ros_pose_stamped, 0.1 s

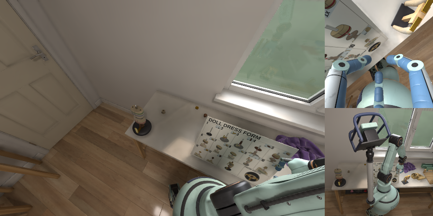R 57 -335 213, 1 -2 -100, -96 27 -1, 36, tips 0 -26 147, 22 13 147, -22 13 146. Base. Camera 45 202 790, 61 -6 -79, -10 -99 0
pose: {position: {x: 0.0569, y: -0.3351, z: 0.2130}, orientation: {x: 0.606, y: -0.796, z: 0.012, w: 0.004}}
gripper: {position: 0.0358}
thumb: {thumb_x: 0.0000, thumb_y: -0.0257, thumb_z: 0.1469}
index: {index_x: 0.0224, index_y: 0.0131, index_z: 0.1466}
middle: {middle_x: -0.0225, middle_y: 0.0131, middle_z: 0.1464}
base: {forward: 0.0000, left: 0.0000, turn_left: 0.000}

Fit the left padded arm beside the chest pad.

pose: {position: {x: 0.0259, y: -0.3717, z: 0.1972}, orientation: {x: 0.541, y: -0.841, z: 0.017, w: 0.010}}
gripper: {position: 0.0355}
thumb: {thumb_x: 0.0000, thumb_y: -0.0256, thumb_z: 0.1469}
index: {index_x: 0.0224, index_y: 0.0132, index_z: 0.1467}
middle: {middle_x: -0.0225, middle_y: 0.0132, middle_z: 0.1468}
base: {forward: -0.0002, left: 0.0000, turn_left: 0.000}
